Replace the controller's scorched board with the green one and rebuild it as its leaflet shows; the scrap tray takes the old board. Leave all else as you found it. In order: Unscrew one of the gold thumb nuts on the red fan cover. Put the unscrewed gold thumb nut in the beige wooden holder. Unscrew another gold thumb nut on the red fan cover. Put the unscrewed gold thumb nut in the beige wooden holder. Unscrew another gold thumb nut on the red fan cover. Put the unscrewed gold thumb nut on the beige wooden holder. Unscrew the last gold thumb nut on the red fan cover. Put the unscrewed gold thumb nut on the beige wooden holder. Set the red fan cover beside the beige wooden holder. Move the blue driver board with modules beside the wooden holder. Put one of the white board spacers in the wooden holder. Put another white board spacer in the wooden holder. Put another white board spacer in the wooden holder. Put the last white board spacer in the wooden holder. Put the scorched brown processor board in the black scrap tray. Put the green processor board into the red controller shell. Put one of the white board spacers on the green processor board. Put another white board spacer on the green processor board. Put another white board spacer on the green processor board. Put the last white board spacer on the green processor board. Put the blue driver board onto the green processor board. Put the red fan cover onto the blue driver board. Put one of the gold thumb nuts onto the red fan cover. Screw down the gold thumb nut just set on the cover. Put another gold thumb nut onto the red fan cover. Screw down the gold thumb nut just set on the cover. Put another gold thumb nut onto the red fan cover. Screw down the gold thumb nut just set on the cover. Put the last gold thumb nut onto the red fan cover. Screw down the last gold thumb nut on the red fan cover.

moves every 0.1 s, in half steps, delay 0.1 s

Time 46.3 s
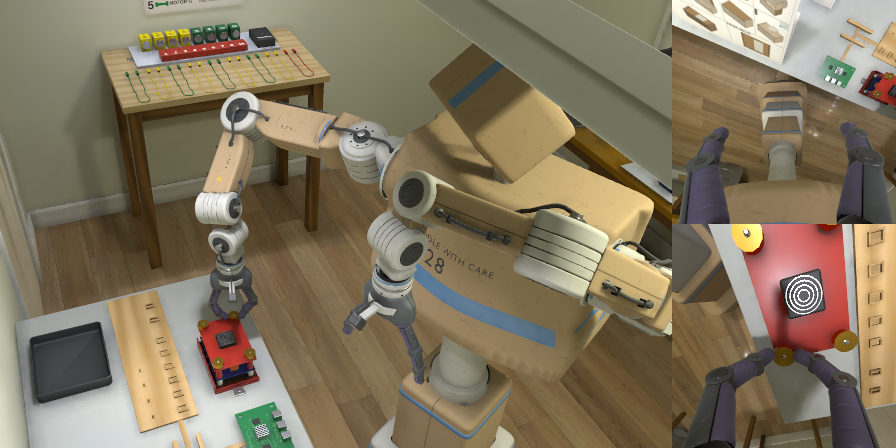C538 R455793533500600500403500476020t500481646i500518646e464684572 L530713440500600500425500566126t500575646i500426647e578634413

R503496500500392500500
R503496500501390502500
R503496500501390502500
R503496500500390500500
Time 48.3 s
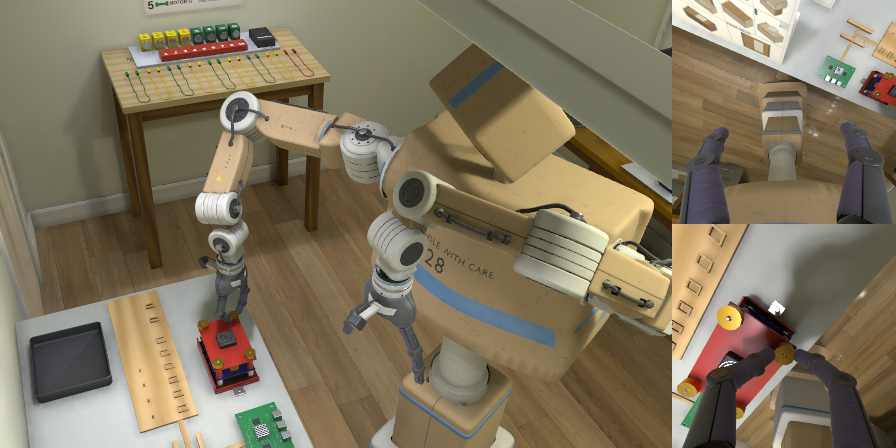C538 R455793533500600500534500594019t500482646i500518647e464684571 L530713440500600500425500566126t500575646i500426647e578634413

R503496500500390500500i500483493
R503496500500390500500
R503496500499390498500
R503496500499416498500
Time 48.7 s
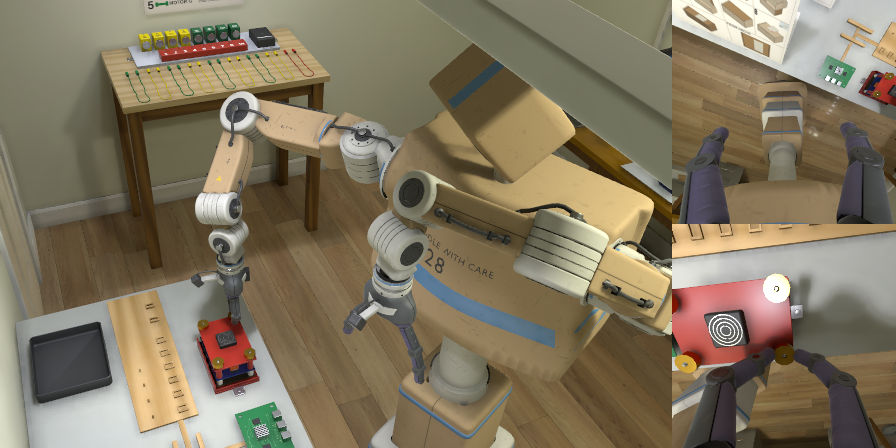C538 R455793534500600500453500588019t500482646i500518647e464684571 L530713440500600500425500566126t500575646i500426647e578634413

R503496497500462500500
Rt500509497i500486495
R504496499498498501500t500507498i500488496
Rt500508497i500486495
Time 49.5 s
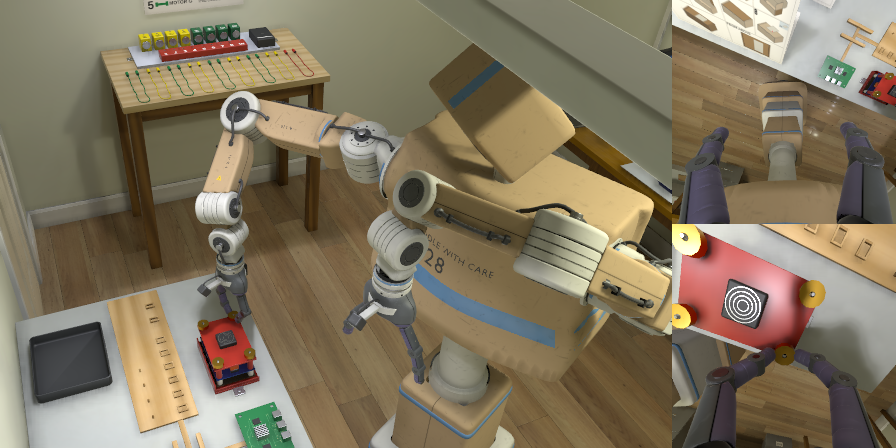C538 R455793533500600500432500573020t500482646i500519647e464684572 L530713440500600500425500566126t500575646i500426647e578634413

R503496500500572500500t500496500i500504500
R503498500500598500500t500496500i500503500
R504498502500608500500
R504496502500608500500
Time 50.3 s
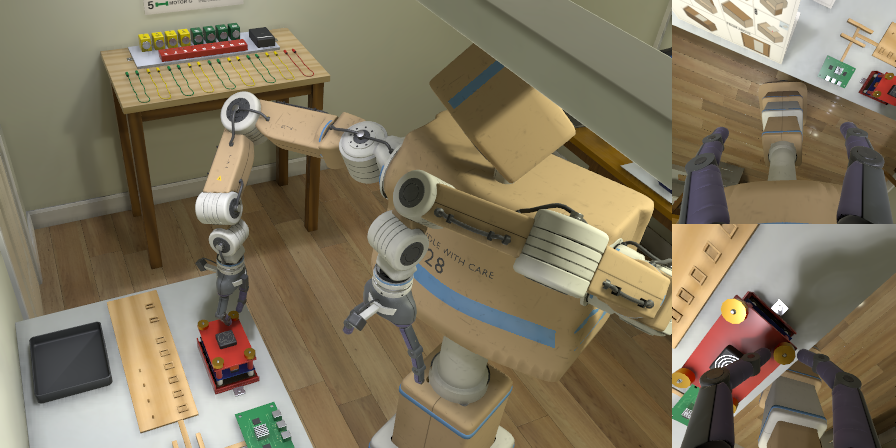C538 R455793533500600500559500580030t500476646i500523647e464685572 L530713440500600500425500566126t500575646i500426647e578634413

R503496500500610500500
R504498502500608500500
R503498500500608500500e493496495
R503496500500608500500
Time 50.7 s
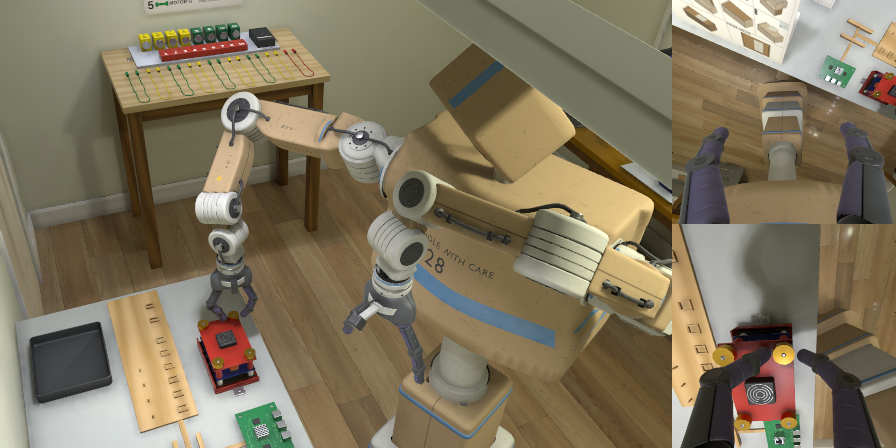C538 R455793533500600500599500511030t500476646i500523647e464684572 L530713440500600500425500566126t500575646i500426647e578634413

R502494499500608500500
R504498502500608500500
R503498500500610500500
R503496500500610500500
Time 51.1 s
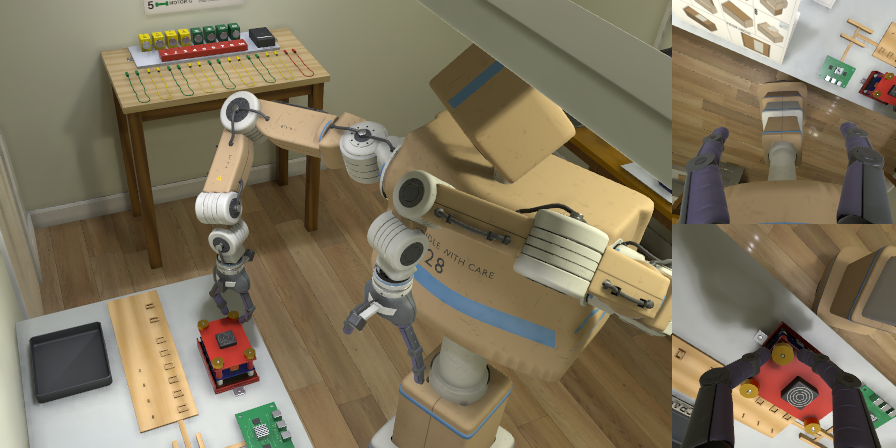C538 R455793533500600500576500435030t500476646i500523647e464684572 L530713440500600500425500566126t500575646i500426647e578634413

R503496500500610500500
R503496500500608500500
R503498500500610500500
R503496500500608500500
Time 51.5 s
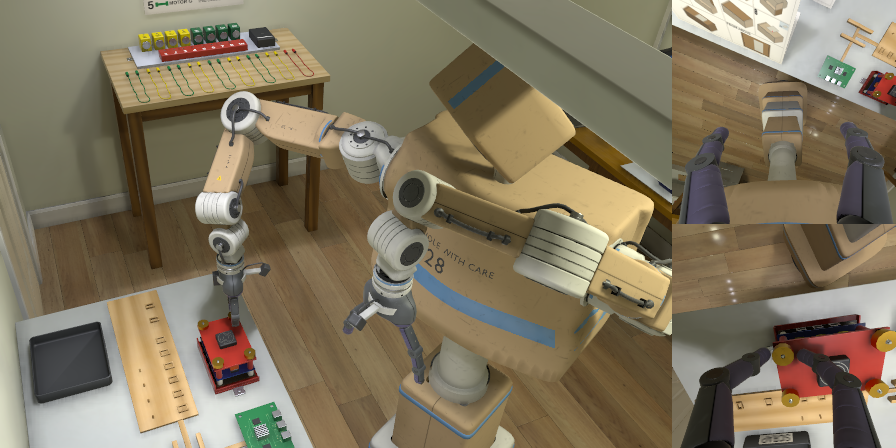C538 R455793533500600500503500400030t500476646i500523647e464685572 L530713440500600500425500566126t500575646i500426647e578634413

R503496500500608500500
R503496500500610500500
R503498500500610500500
R503498500500610500500
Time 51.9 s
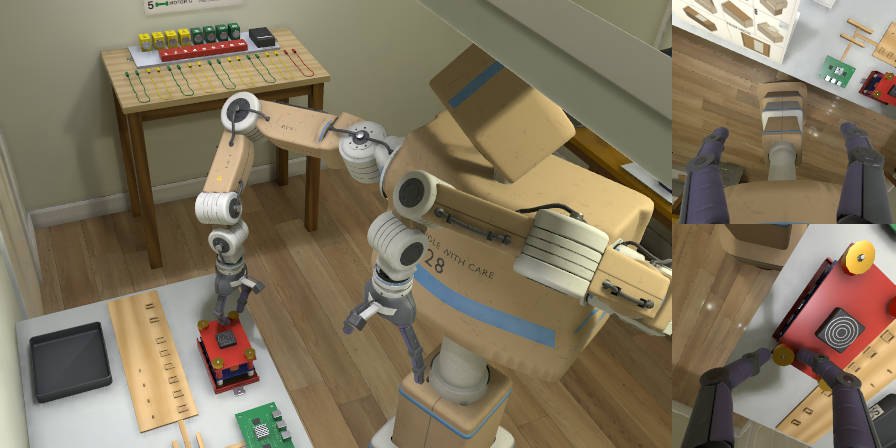C538 R455793533500600500429500430030t500476646i500523647e464685572 L530713440500600500425500566126t500575646i500426647e578634413

R503496500500610500500
R503496500500582500500
R503496500500542500500
hold
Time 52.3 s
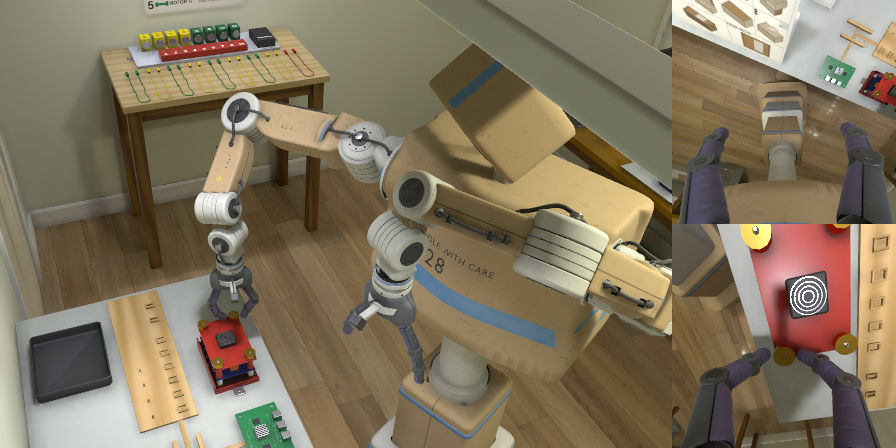C538 R455793533501600500401501487030t500476646i500523647e464685572 L530713440500600500425500566126t500575646i500426647e578634413

hold
Rt500504500i500494499
hold
Rt500504500i500494499
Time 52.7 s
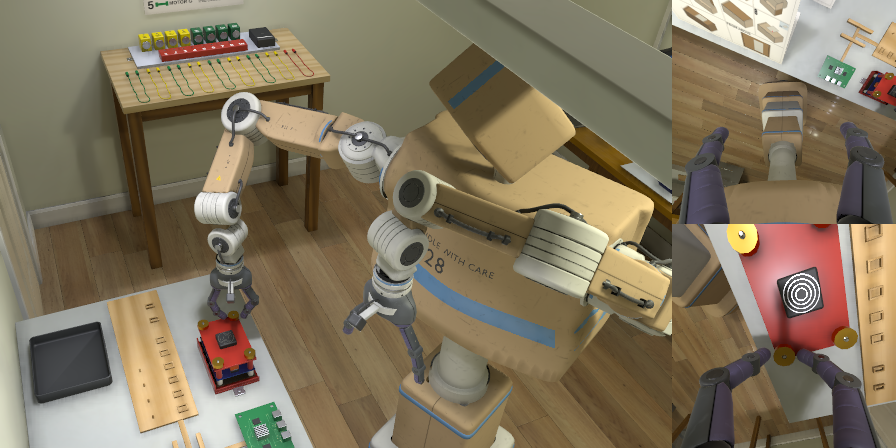C538 R455793533501600500400501492026t500478646i500521647e464685572 L530713440500600500425500566126t500575646i500426647e578634413

Rt500504500i500498500
Rt500504500i500501500
Rt500502500i500496499
Rt500505498i500489496
Rt500509496i500482493
R503498500500492500500
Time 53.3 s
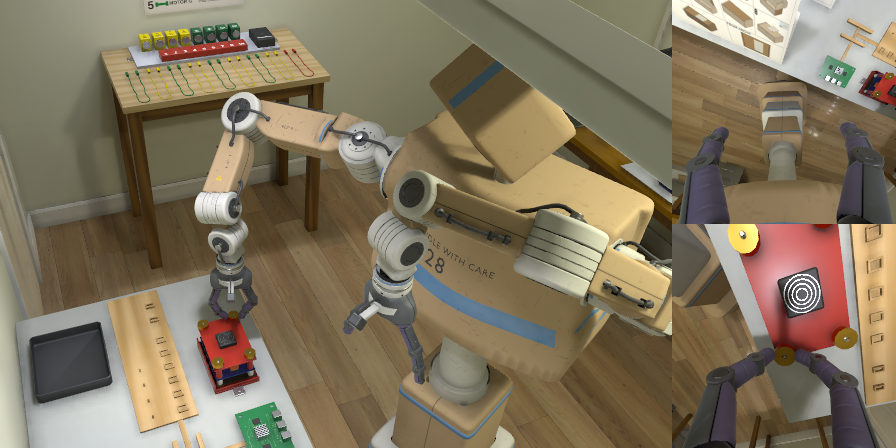C538 R455793533501600500400501492020t500482646i500518646e464685572 L530713440500600500425500566126t500575646i500426647e578634413

R504496499500454500500t500510496i500483494
R504496499500412500500i500484494
R503496500498394501500
R503496500498392501500
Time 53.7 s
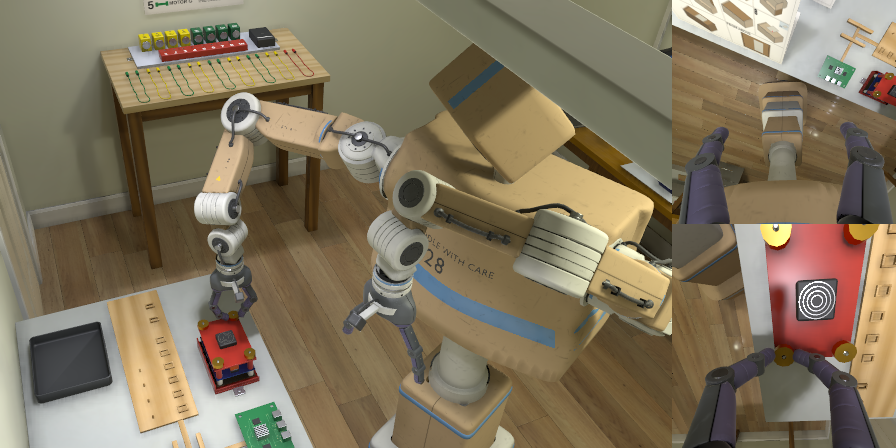C538 R455793533501600500414501450019t500482646i500517646e464685572 L530713440500600500425500566126t500575646i500426647e578634413

R503496500500390500500
R503496500501392502500
R503496500500390500500
R503496500500390500500
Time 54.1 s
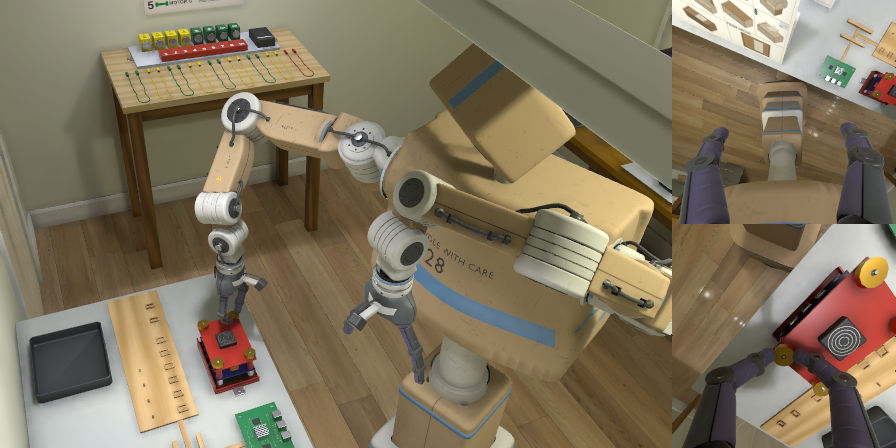C538 R455793533500600500479500402019t500482646i500517646e464685572 L530713440500600500425500566126t500575646i500426647e578634413

R503496500500392500500
R504496499500392500500
R503496497500390500500
R502496499500392500500
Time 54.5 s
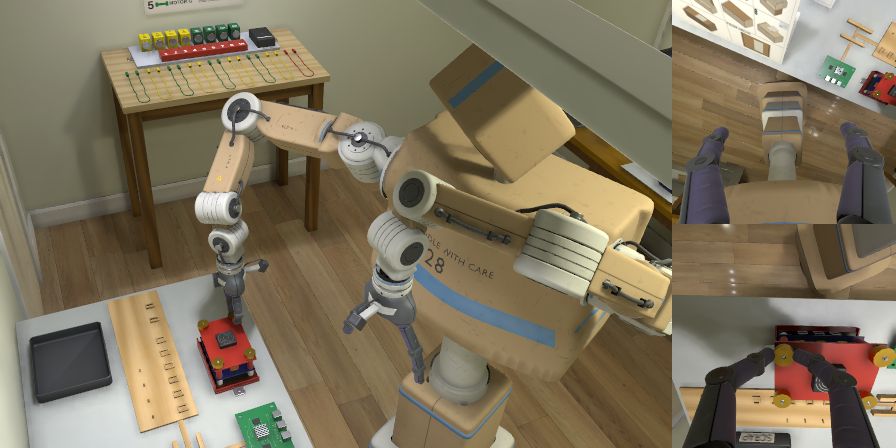C538 R455793534500600500558500418019t500481646i500517646e464685572 L530713440500600500425500566126t500575646i500426647e578634413

R502496499498392501500
R503496497498390501500
R503496497500390500500
R503496497500390500500
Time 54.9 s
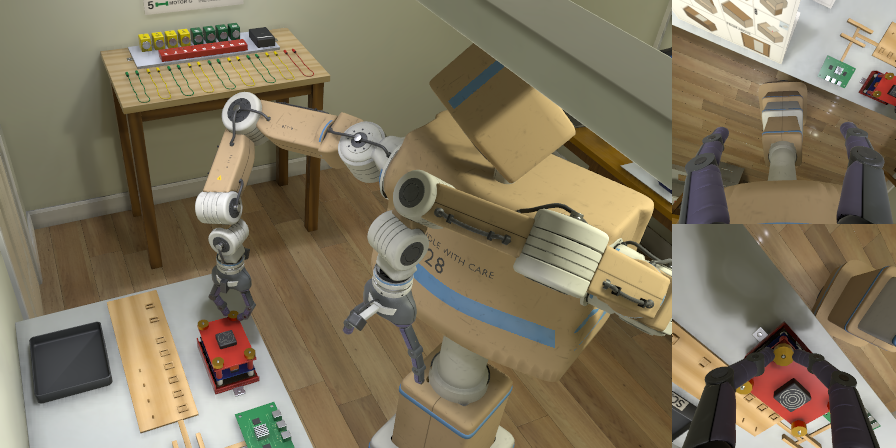C538 R455793534500600500599500487019t500481646i500517646e465685572 L530713440500600500425500566126t500575646i500426647e578634413

R503496497500392500500
R503496497500392500500
R503496497500390500500
R504496499498390501500
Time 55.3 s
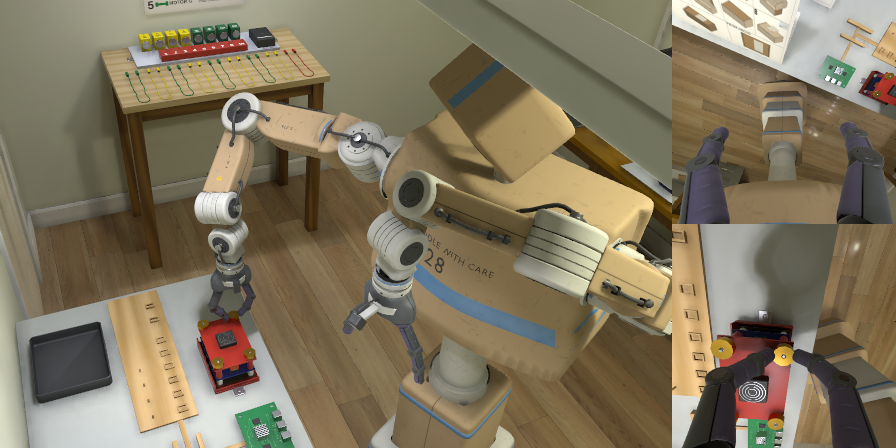C538 R455793534500600500577500564019t500482645i500517646e464685572 L530713440500600500425500566126t500575646i500426647e578634413

R504496499498390501500e495494497
R504496499500388500500
R504496499500390500500
R504494499500392500500
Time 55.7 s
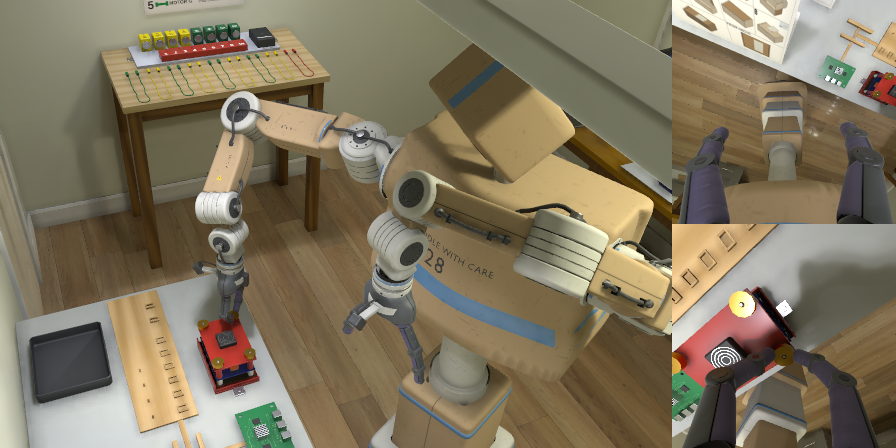C538 R455793533500600500505500600019t500482645i500518646e464684572 L530713440500600500425500566126t500575646i500426647e578634413

R504494499500390500500
R504494499500400500500
R504494499500436500500
R504496499500478500500
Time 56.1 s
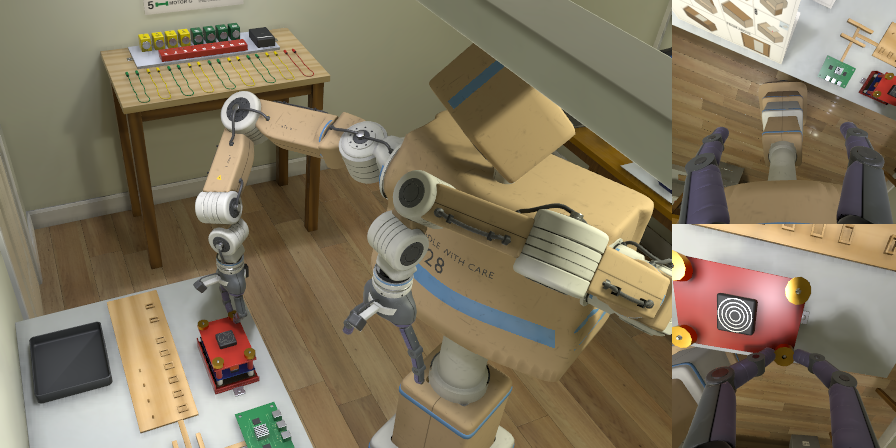C538 R455792533500600500435500576019t500482645i500518646e464684572 L530713440500600500425500566126t500575646i500426647e578634413

hold
hold
R504478502
R503462503500502500500
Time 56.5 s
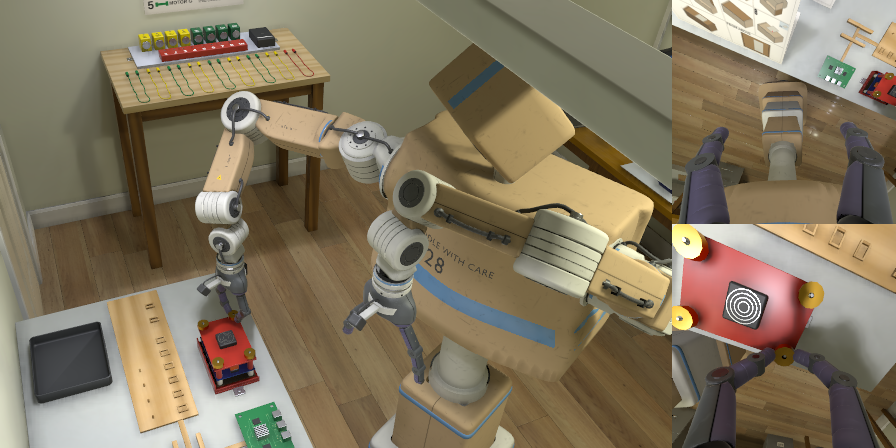C538 R455792533500600500431500573019t500482645i500518646e465684573 L530713440500600500425500566126t500575646i500426647e578634413

R499464514503514500500
R491476529503530500500
R481490551500554500500
R474504571500576500500
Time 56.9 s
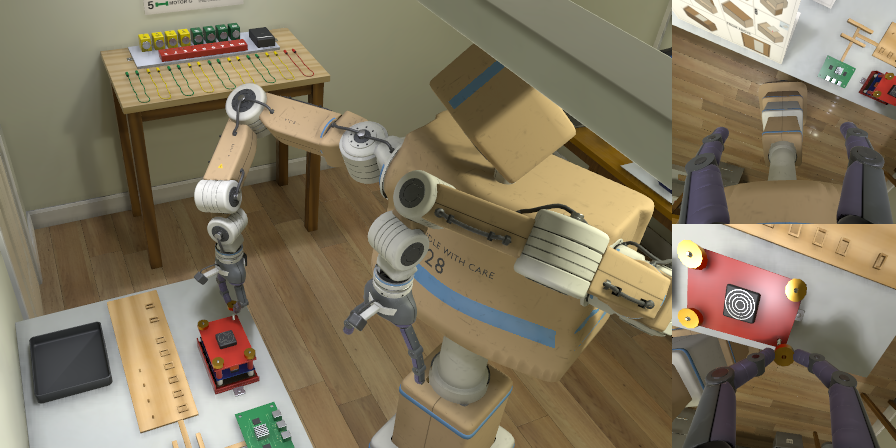C538 R453786538500600501444499583019t500482645i500517646e468680578 L531713440500600500425500566126t500575646i500426647e578634413

R471522582500588500500
R471536582500592500500
R469544580501594502500
R471546579501594502500
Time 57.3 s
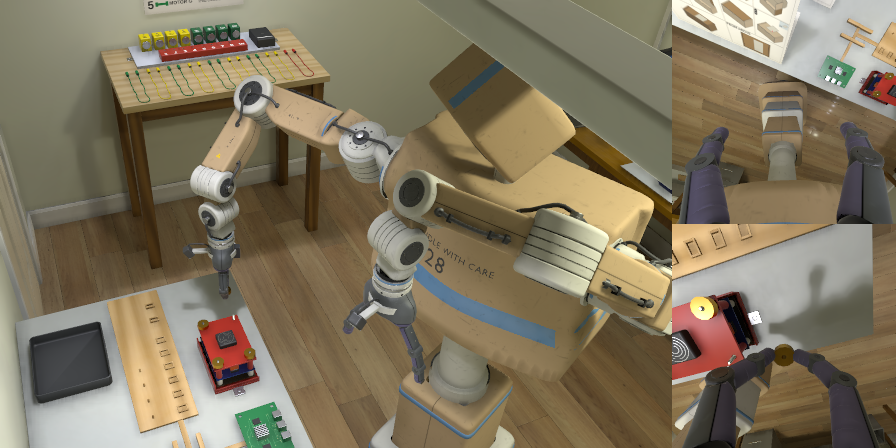C538 R447792555501600501508499600019t500482645i500517646e470680580 L530713440500600500425500566126t500575646i500426647e578634413

R472548580500594503500
R472546578500590503500
R474542573501586502500
R477538565501578502500
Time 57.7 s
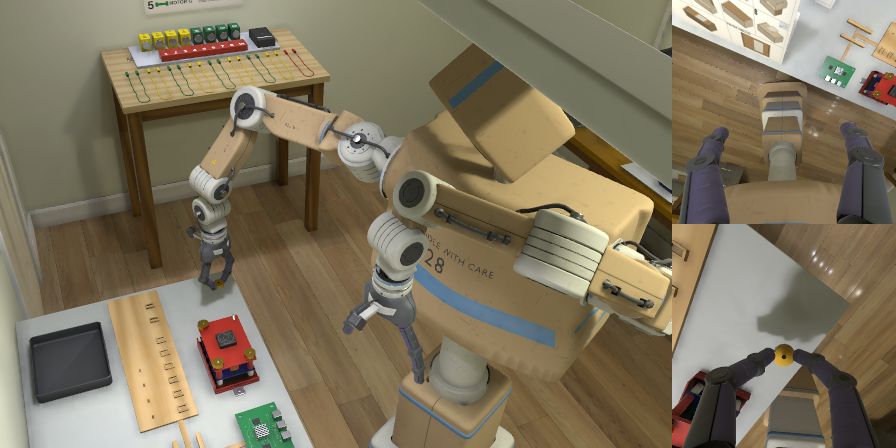C538 R440804572501600500571499571019t500482645i500517646e467686576 L530713440500600500425500566126t500575646i500426647e578634413

R486530544501554502500
R494522524501530502500
R499516508
R501514502500502503500e493518483
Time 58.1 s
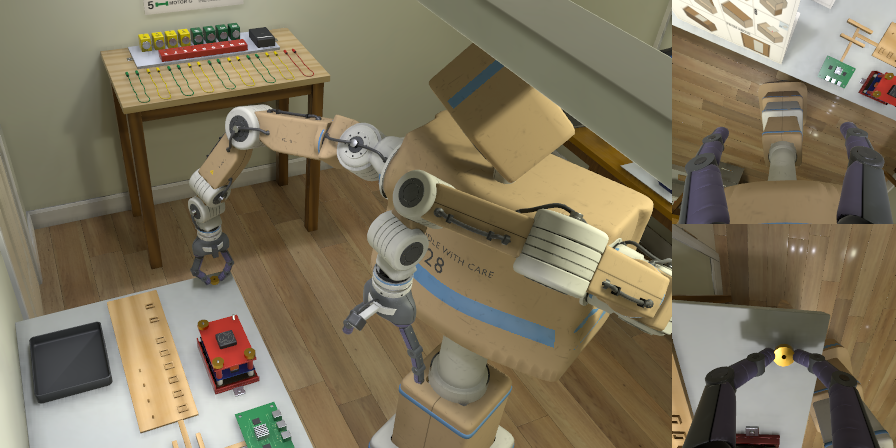C538 R436811581502600500591499542019t500482645i500517646e466692573 L530713440500600500425500566126t500575646i500426647e578634413

R503506500
hold
hold
hold
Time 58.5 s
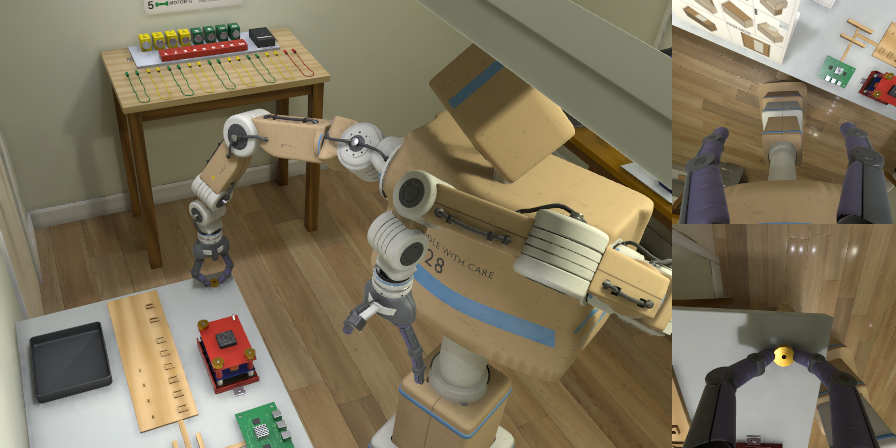C538 R436812581501600500591500542019t500482645i500517646e465693571 L530713440500600500425500566126t500575646i500426647e578634413

Rt500505498i500492497
Rt500501500i500499500
Rt500498500i500502500
Rt500496500i500504500
Rt500496500i500504500
Rt500497500
Rt500498500i500503500
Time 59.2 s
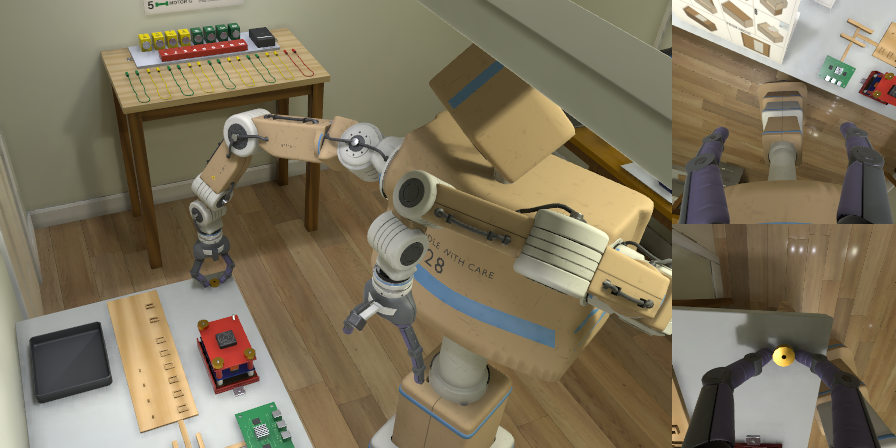C538 R436812581501600500591500542027t500477646i500522646e465693572 L530713440500600500425500566126t500575646i500426647e578634413

Rt500498500
R503486497
R502468496500502500500i500501500
R502460485500522500500
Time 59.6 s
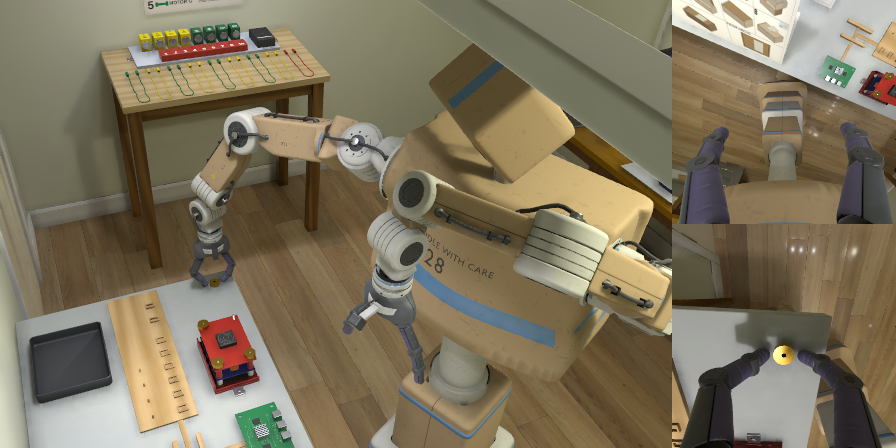C538 R436810581500600500591500541032t500475646i500524646e466690573 L530713440500600500425500566126t500575646i500426647e578634413

R506462468500554500500
R506464452500578500500
R505466445500588500500
R506468444499590498500
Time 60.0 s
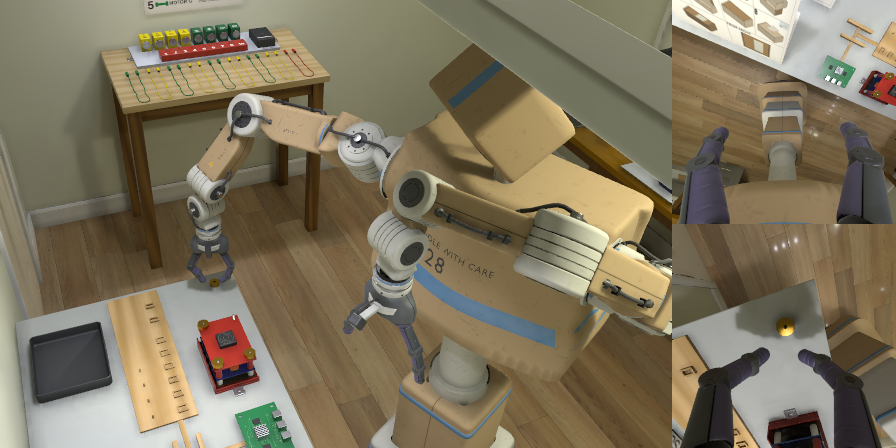C538 R437802571500600500600500490032t500475646i500524646e468684577 L530713440500600500425500566126t500575646i500426647e578634413

R506468444499592498500
R505466442500594500500
R505466442500592500500
R507466441499592498500
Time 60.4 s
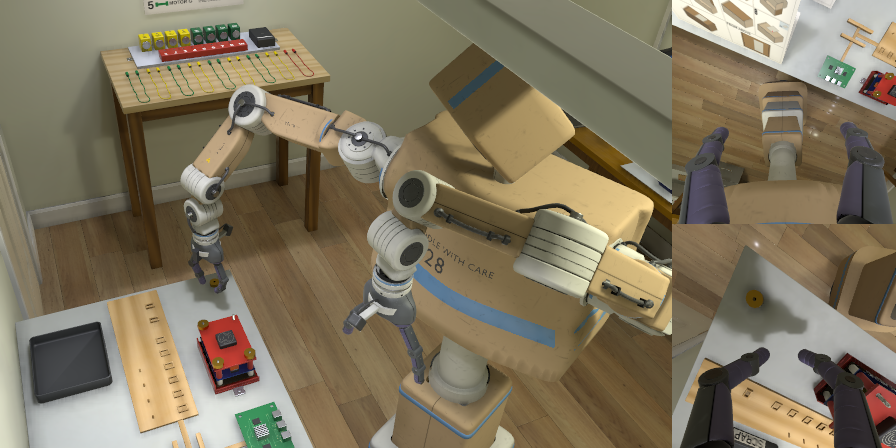C538 R437795559500600500569500428032t500475646i500524646e468682577 L530713440500600500425500566126t500575646i500426647e578634413

R506468444499590498500
R506466444502592499500
R506466444500592500500
R506470444499592498500
